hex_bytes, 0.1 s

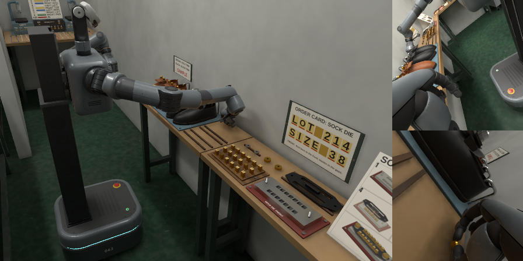R 200 715 1393, 30 92 26, -44 -11 89, 0, tips 17 33 107, 25 55 109, 6 44 67, -13 41 59. L -527 609 1832, 2 100 1, -64 0 77, 45, tips 17 -4 124, 27 -88 125, 6 -44 75, -13 -40 66. Base. Camera 1485, 2 48 88, 100 -3 0

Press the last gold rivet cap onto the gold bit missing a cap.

7C681E7578127FA828FF680080080080080080080080080080080080080080080080080080088D800800800800800800800800800800800800800800800
